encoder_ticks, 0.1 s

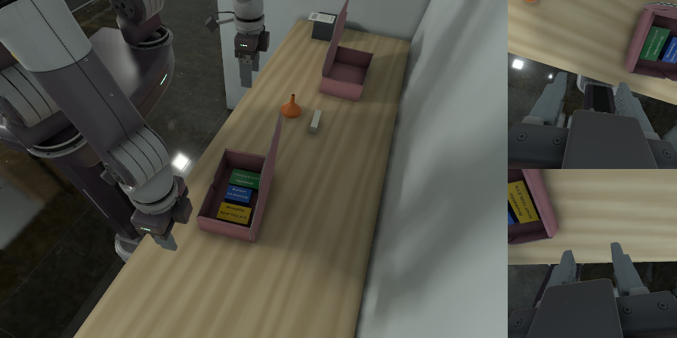R joints 21 4 38 112 0 27 -22, 338 -295 211, 0 0 -100, 2 -100 0, 48. L joints -7 -3 37 108 0 37 7, 363 153 259, 1 0 -100, 1 -100 0, 64. Torso joints 762. Base. Camera 540 -480 714, -15 58 -80, 97 26 0
2287,2089,2478,3317,2052,2354,1795,48,1973,2010,2471,3282,2049,2469,2128,64,762,0,0,2048

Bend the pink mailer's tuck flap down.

2216,2062,2458,3322,2070,2370,1850,34,1961,2063,2483,3244,2049,2446,2141,24,762,0,0,2048
